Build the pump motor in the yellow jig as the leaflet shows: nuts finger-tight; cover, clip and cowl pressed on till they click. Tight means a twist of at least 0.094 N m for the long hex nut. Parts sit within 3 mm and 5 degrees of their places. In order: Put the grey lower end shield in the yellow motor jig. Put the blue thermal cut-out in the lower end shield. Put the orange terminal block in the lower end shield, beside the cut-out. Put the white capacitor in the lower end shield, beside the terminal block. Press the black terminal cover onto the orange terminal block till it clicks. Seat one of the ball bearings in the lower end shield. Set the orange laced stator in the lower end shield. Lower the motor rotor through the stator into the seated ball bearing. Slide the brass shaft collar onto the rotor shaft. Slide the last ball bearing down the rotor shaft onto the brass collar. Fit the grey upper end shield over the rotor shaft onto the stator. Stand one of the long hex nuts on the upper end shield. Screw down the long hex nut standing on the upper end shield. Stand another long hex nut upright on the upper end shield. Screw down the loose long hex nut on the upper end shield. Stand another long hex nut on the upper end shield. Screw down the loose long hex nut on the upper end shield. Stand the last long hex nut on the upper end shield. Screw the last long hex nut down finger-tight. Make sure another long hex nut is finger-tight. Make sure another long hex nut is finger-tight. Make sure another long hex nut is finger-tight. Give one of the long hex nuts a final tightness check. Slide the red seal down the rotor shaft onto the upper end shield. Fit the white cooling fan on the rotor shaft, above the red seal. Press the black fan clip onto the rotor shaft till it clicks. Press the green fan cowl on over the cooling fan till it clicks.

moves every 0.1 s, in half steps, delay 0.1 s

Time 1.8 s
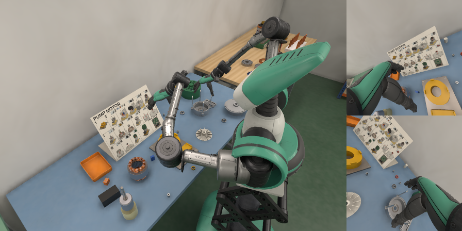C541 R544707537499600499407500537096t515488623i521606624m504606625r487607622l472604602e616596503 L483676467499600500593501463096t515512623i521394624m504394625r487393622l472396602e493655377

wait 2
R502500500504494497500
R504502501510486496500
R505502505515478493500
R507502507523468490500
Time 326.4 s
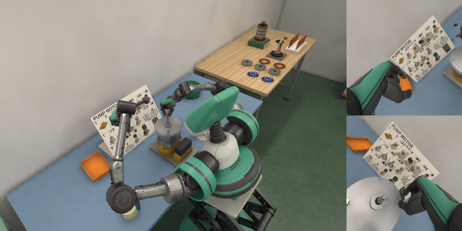C541 R486709491499600500410499544002t516535624i517558625m506545563r490543556l478542551e569696531 L439680436500600500562500422021t515478625i515429625m506456575r490459566l479461560e448685351

hold
hold
hold
R502498502498500500500
R505498503494500501500
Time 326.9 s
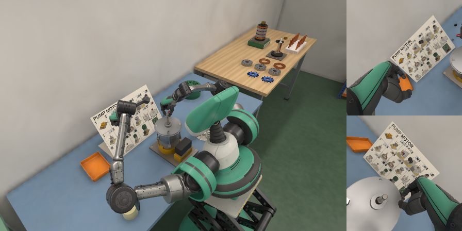C541 R487709491499600500410499544002t516535624i517558625m506545563r490543556l478542551e569697531 L439680436500600500562500422021t515478625i515429625m506456575r490459566l479461560e448685351

R505502503
R502508502
R500510500
R500500500
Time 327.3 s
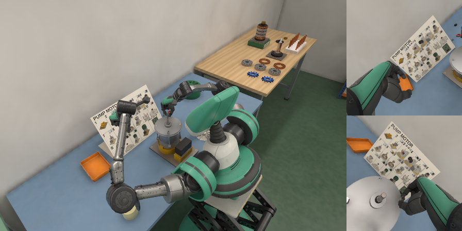C541 R487710491498600497410500544002t516535624i517558625m506545563r490543556l478542551e570698532 L439680436500600500562500422021t515478625i515429625m506456575r490459566l479461560e448685351

R500498500
hold
hold
hold
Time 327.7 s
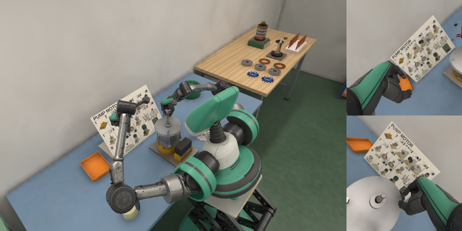C541 R487710491498600497410500544002t516535624i517558625m506545563r490543556l478542551e570697532 L439680436500600500562500422021t515478625i515429625m506456575r490459566l479461560e448685351

hold
hold
Rt501509498
R502500498t500504499i500495498
R504500497t500500499i500501500
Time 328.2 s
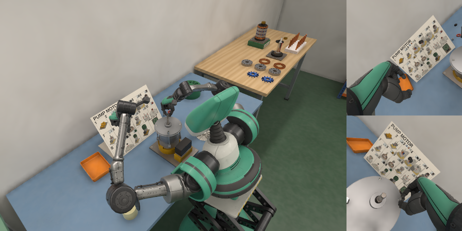C541 R487710491498600497410500544002t516535624i517558625m506545563r490543556l478542551e570697532 L439680436500600500562500422021t515478625i515429625m506456575r490459566l479461560e448685351

R506500497t500499500
R508500497t500499500i500502500
R508500497t500498500i500502500
R508500497t500497500i499503500
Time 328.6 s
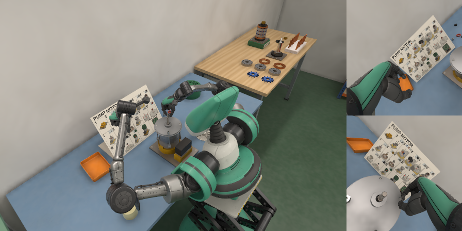C541 R488710491498600497410500544005t516533624i516560625m506545563r490543556l478542551e571697532 L439680436500600500562500422021t515478625i515429625m506456575r490459566l479461560e448685351

Rt500491500i500510500m500500502r500500503l500499501
Rt499490500i499510500m500499507r500497506l501498505
Rm500499505r500499504l500498504
Rt499497500m500500506r500498506l501499506
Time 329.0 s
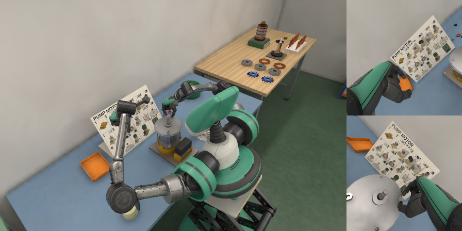C541 R489710490498600497410500544016t516525624i516568625m506544565r490542559l478541552e571698532 L439680436500600500562500422021t515478625i515429625m506456575r490459566l479461560e448685351

Rm500500506r500499505
Rr500498503l501499504
Rm500500502r500500502l500500502
Rm500500501
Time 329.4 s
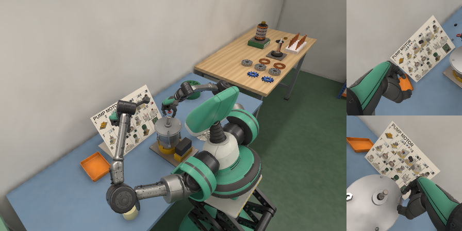C541 R489710490498600497410500544020t515522624i515571625m507544573r490540565l479539558e571698532 L439680436500600500562500422021t515478625i515429625m506456575r490459566l479461560e448685351

R500496500l500500501 Lt500501500i500499500
R500480500
R502464500 L502500502
R507450507500498500500 L509500509496504503500
R517446519500494500500 L519504519495510505500
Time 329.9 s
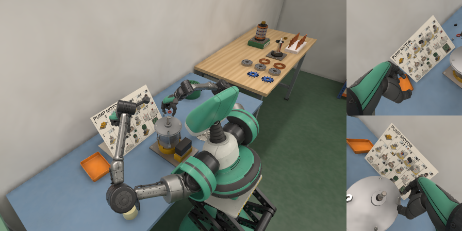C541 R489706490499600497410500544020t515522624i515571625m507543574r490540566l478539560e570696532 L439680436500600500562500422022t515479625i515428625m506456575r490459566l479461560e448685351

R538456545500488500500 L532506535491518509500
R555470564502482500500 L544510546488522512500
R567478576502478500500 L551510553484526517500
R567480576502478498500 L556512556484528517500
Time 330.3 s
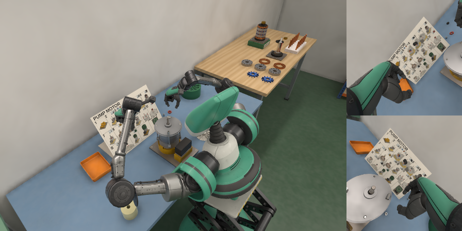C541 R496698498499600498407500537020t515522624i515571625m507543574r490540566l478539560e578695533 L445682442494600494554499416022t515479625i515428625m506456575r490459566l479461560e446683357

R562480571502480498500 L556514556487530518500e499474555
R553482562502482498500 L554514556489530518500e503472554
R540486546502486500500 L553512554489530520500
R527490532502492500500 L556512556489530520500
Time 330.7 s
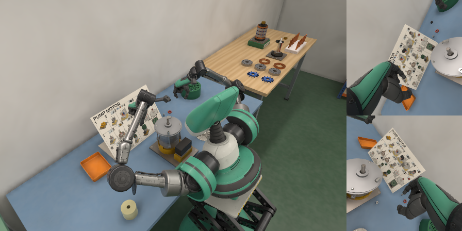C541 R508694513500600499403500523020t515522624i515571625m507543574r490540566l478539560e594699533 L455684453479597487536495407022t515479625i515428625m506456575r490459566l479461560e446678368

R515496516 L558514556491530520500
L555514554491530520500
L555514552493530521500
L555514552495530521500e517480552
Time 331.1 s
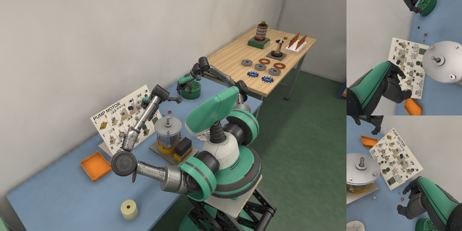C541 R512693517500600500402500520020t515522624i515571625m507543574r490540566l478539560e598699533 L466687465462591486516492402022t515479625i515428625m506456575r490459566l479461560e447673381

L555514554495532521500e518480550
L555514552495532521500
R500498500500498500500 L555514552498532523500
L553516552500532522500
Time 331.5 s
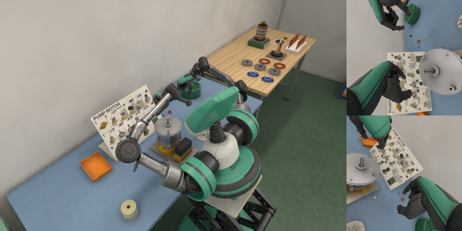C541 R512692517500600500402500520020t515522624i515571625m507543574r490540566l478539560e597699533 L477689476446584492496488401022t515479625i515428625m506456575r490459566l479461560e451669393

L553520552500532522500
L552530548502530522500
L543548538503524518500e511504533
L528562526502518512500e504512524
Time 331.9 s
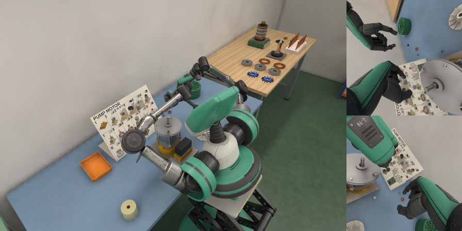C541 R512692517500600500402500519020t515522624i515571625m507543574r490540566l478539560e597699533 L487694487433574505476485404022t515479625i515428625m506456575r490459566l479461560e455669403

L514558512e496516513
L505542503e495514507
L500522500
hold
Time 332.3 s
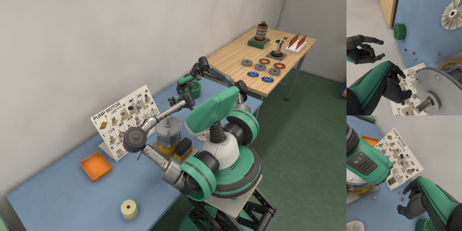C541 R512693517500600500402500519020t515522624i515571625m507543574r490540566l478539560e597699533 L491704491429570511470484406022t515479625i515428625m506456575r490459566l479461560e455671407

L500500500500502500500
hold
hold
hold
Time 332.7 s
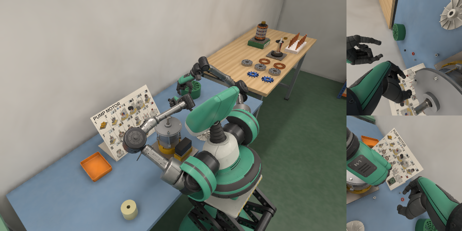C541 R512692517500600500402500519020t515522624i515571625m507543574r490540566l478539560e597699533 L491706491429570512469484406022t515479625i515428625m506456575r490459566l479461560e455672406

hold
L502498498
L500498498
L500498498
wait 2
L502502500
L504504497
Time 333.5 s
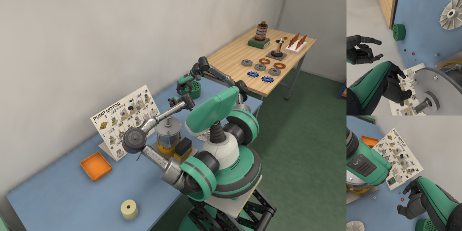C541 R512692517500600500402500519020t515522624i515571625m507543574r490540566l478539560e597699533 L491705491429570512469484406022t515479625i515428625m506456575r490459566l479461560e455671406

L506508497
L504510497
L502510500
L500510500
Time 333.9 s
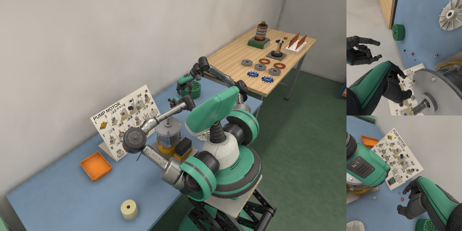C541 R512692517500600500402500519020t515522624i515571625m507543574r490540566l478539560e597699533 L492707491429570512469484406022t515479625i515428625m506456575r490459566l479461560e455672407

L500510500
L500510500
L500510500
L502510500
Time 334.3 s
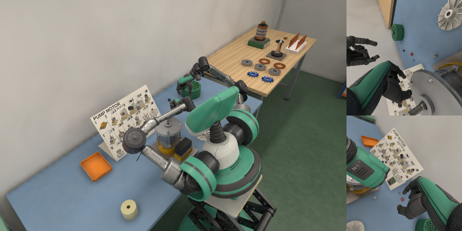C541 R512692517500600500402500519020t515522624i515571625m507543574r490540566l478539560e597699533 L492709491429570512469484406022t515479625i515428625m506456575r490459566l479461560e454673407

L502510498
L500510498
L500510500
L500510500
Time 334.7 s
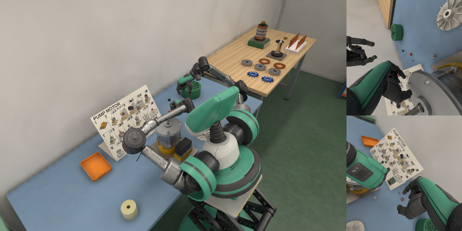C541 R512692517500600500402500519020t515522624i515571625m507543574r490540566l478539560e597699533 L492711491429570512469484406022t515479625i515428625m506456575r490459566l479461560e454674407

hold
L500502500
L500500500
hold
hold
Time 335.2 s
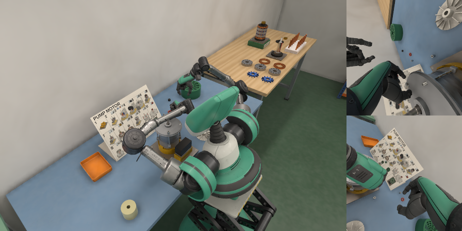C541 R512692517500600500402500519020t515522624i515571625m507543574r490540566l478539560e597699533 L492713491429570512469484406022t515479625i515428625m506456575r490459566l479461560e454674408

hold
Lt500494500i500505500
L502500502
Lt500494500i500505500
Lt500495500i500505500
Lt500495500i500505500
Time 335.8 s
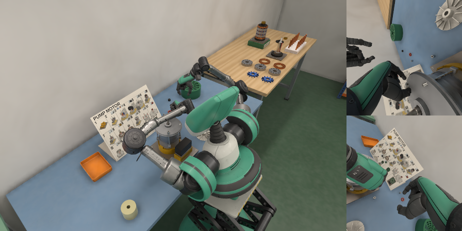C541 R512692517500600500402500519020t515522624i515571625m507543574r490540566l478539560e597699533 L492713491429570512469484406013t515473625i515433625m506456575r490459566l479461560e454674408

Lt499495500i500505500
Lt499495500i500506500
Lt500495500i501505500
Lt500495500i501506500
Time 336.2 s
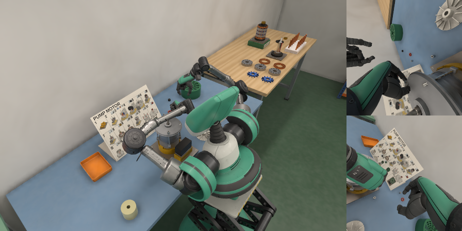C541 R512692517500600500402500519020t515522624i515571625m507543574r490540566l478539560e597699533 L492713491429570512469484406005t515467625i515439626m506456575r490459566l479461560e454674408

Lt500497499i500503499
Lt501494497i501507497m500500498r500500499l500500499
Lt501490496i502511496m500500497r500500497l500500497
hold
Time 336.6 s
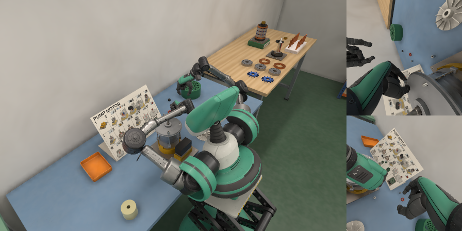C541 R512692517500600500402500519020t515522624i515571625m507543574r490540566l478539560e597699533 L492713491429570512469484406002t515465624i516441625m506456574r490459566l479461559e454674408

Lm500500497r500500497
Lm500500497r500500497l501499498
Lm500500497l501499498
Lm500500497r500500497l501499498
Lm500500497r500500497l500500498
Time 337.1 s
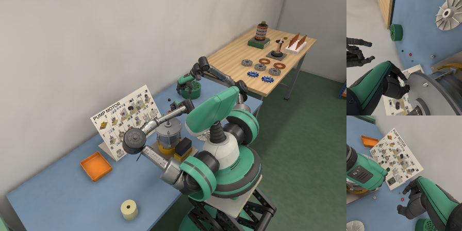C541 R512692517500600500402500519020t515522624i515571625m507543574r490540566l478539560e597699533 L492713491429570512469484406001t515465624i516441625m507456569r490460561l479460555e454674408

hold
Lm500500497r500499497l500500498
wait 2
Lm500499498r499499499l500499499
hold
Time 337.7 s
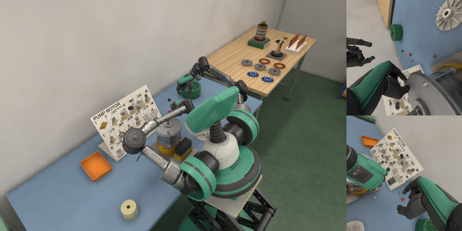C541 R512692517500600500402500519020t515522624i515571625m507543574r490540566l478539560e597699533 L492713491429570512469484406002t515465624i516441625m507455564r490458557l479459552e454674408

hold
L500496498m500500499r500499499l500499499
L500480498t502487496i502514495
L498460500t502486496
L498440500501498494500t502488497i502512496e509478491
L498432500498498486500t501493498i501507498r500499500
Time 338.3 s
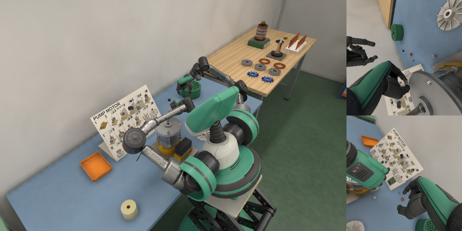C541 R512693517500600500402500519020t515522624i515571625m507543574r490540566l478539560e597699533 L492709491429570511469484406001t515465624i516442625m507455563r490457556l478458551e454673407

L494448501496496476500
L490474502493494469500l500501500
R500500500 L488492502492494463500m500500501r500500501
L490496502492494461500
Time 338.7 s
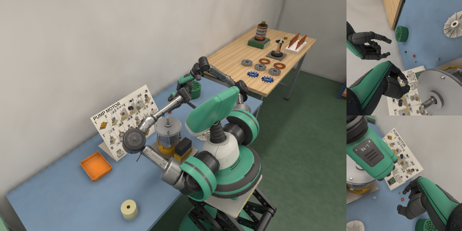C541 R512692517500600500402500519020t515522624i515571625m507543574r490540566l478539560e597699533 L491700491440580508469486406002t516465624i516441626m507455563r490457556l478458551e454672405

L490496502494494462500
L490496500494494462500
L490498500492496463500
L490498502492496463500
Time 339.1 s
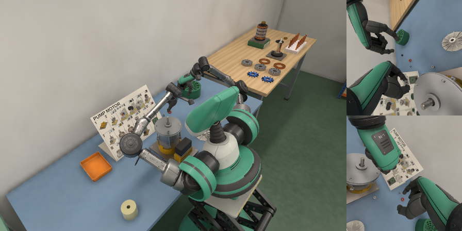C541 R512692517500600500402500519020t515522624i515571625m507543574r490540566l478539560e597699533 L490699491464593501470490405002t516465624i516441626m507455564r490457557l478459551e451678404

L488498502492496463500e489522496
L488498502492496461500
L490498500492496461500
L490500500494496462500
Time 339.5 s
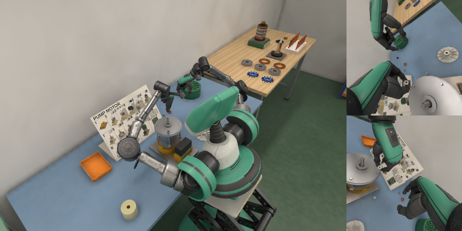C541 R512692517500600500402500519020t515522624i515571625m507543574r490540566l478539560e597699533 L489699491490599495470492405002t516465624i516441626m507455564r490457557l478459551e448683403

L488500500494496462500
L488500502492496463500
L490502502492498461500
L490502502492498461500
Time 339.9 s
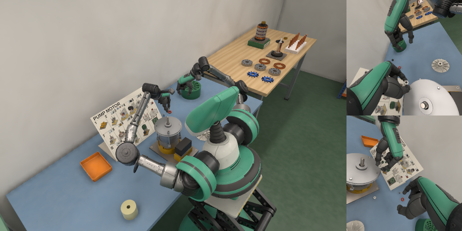C541 R512692517500600500402500519020t515522624i515571625m507543574r490540566l478539560e597699533 L487699491517598490471495405002t516465624i516441626m507455564r490457557l478459551e446690403

L490502500492498463500
L490500500492498463500e495528495
L490502500494498462500
L490506500494498462500
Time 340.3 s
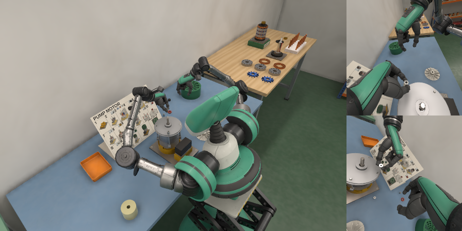C541 R512692517500600500402500519020t515522624i515571625m507543574r490540566l478539560e597699533 L486699491543589484471498404002t516465624i516441626m507455564r490457557l478459551e445697403

L492520499492498465500
L492532501493500469500
L496538501497500480500
L500536500498500490500
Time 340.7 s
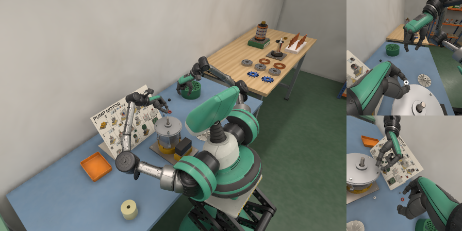C541 R512693517500600500402500519020t515522624i515571625m507543574r490540566l478539560e598699533 L485702491564575481471500404002t516465624i516441626m507455564r490457557l478459551e444705402

L502522498
L500510498
hold
hold
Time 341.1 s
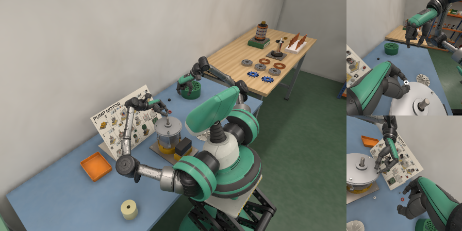C541 R512692517500600500402500519020t515522624i515571625m507543574r490540566l478539560e598699533 L485708491567572481471501404002t516465624i516441626m507455564r490457557l478459551e444709401

hold
L502500500502500502500
L504504499506500501500
L506508499506500501500
L504510499
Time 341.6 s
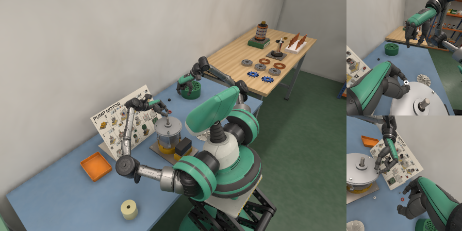C541 R512692517500600500402500519020t515522624i515571625m507543574r490540566l478539560e598699533 L486708491566573482471503404002t516465624i516441626m507455564r490457557l478459551e443710401

L502510500
L500512500
L500512500
L502512500
